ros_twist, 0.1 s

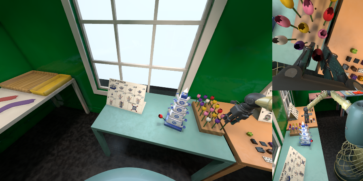R 733 -532 181, 11 1 -99, 4 -100 -1, 27. Base. Camera 133 22 793, 76 21 -61, 27 -96 0

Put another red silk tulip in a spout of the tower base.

twist: {linear: {x: 0.031, y: 0.042, z: 0.260}, angular: {x: -0.11, y: 0.12, z: 0.00}}
gripper: {position: 0.025}
cmd_vel: {linear: {x: 0.000, y: 0.000}, angular: {z: 0.00}}
